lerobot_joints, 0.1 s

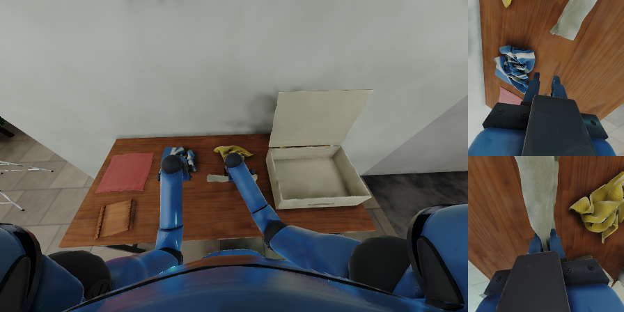R joints -27 15 91 -4 -97 -64, 517 -18 112, 17 0 -99, 99 0 17, 18. L joints -1 3 119 0 -101 -79, 509 208 192, 37 0 -93, -91 -17 -37, 27. Torso joints 756. Base. Camera 105 -4 874, 60 -2 -80, -4 -100 0
{"right_j1.pos": -26.5, "right_j2.pos": 15.0, "right_j3.pos": 91.0, "right_j4.pos": -4.5, "right_j5.pos": -97.2, "right_j6.pos": -64.3, "right_grip.pos": 19, "left_j1.pos": -1.2, "left_j2.pos": 3.3, "left_j3.pos": 119.2, "left_j4.pos": -0.4, "left_j5.pos": -100.6, "left_j6.pos": -79.0, "left_grip.pos": 28, "t1.pos": 756.5, "forward.pos": 0.0, "left.pos": 0.0, "turn_left.pos": 0.0}

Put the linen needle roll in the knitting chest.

{"right_j1.pos": -26.5, "right_j2.pos": 15.0, "right_j3.pos": 91.1, "right_j4.pos": -4.5, "right_j5.pos": -97.1, "right_j6.pos": -64.3, "right_grip.pos": 11, "left_j1.pos": -1.2, "left_j2.pos": 3.3, "left_j3.pos": 119.2, "left_j4.pos": -0.4, "left_j5.pos": -100.6, "left_j6.pos": -79.0, "left_grip.pos": 28, "t1.pos": 756.5, "forward.pos": 1.0, "left.pos": -9.0, "turn_left.pos": 0.0}
